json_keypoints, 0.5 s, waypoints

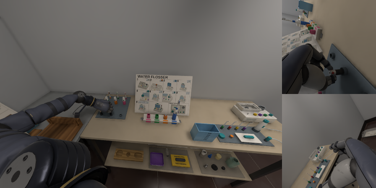R 338 -470 290, 71 67 -21, 69 -72 3, 96, tips 15 -12 123, 21 106 124, 4 106 125, -13 107 122, -28 104 102. L 386 525 56, 52 15 -84, -27 96 0, 2, tips 15 -34 124, 16 -58 126, 6 -43 72, -10 -40 64, -21 -39 58. Base. Head 36 36. Camera 121 51 567, 66 47 -59, 58 -81 0
{"right": {"points": [253.5, -551.1, 315.4, 298.2, -428.6, 288.0, 378.7, -512.1, 291.8], "thumb": [14.9, -12.0, 123.1], "index": [21.1, 105.6, 124.2], "middle": [3.9, 106.3, 125.3], "ring": [-12.6, 106.7, 121.6], "little": [-28.1, 104.4, 102.2]}, "left": {"points": [323.2, 507.1, 156.5, 383.0, 535.4, 55.8, 388.9, 514.2, 55.7], "thumb": [15.2, -33.9, 124.4], "index": [15.7, -58.2, 125.7], "middle": [6.4, -43.4, 72.0], "ring": [-9.9, -40.1, 64.2], "little": [-21.1, -38.9, 57.8]}, "base": [0.0, 0.0, 0.000], "head": [0.621, 0.627]}

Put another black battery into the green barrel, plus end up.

{"right": {"points": [253.4, -551.4, 315.4, 298.2, -428.9, 288.0, 378.7, -512.3, 291.7]}, "left": {"points": [327.8, 498.3, 182.5, 387.9, 525.7, 81.8, 393.2, 506.5, 81.8], "thumb": [16.2, -43.2, 121.3], "index": [17.1, -49.1, 122.6], "middle": [6.4, -43.5, 66.4], "ring": [-9.8, -40.0, 58.6], "little": [-20.1, -39.9, 54.3]}, "head": [0.620, 0.627]}
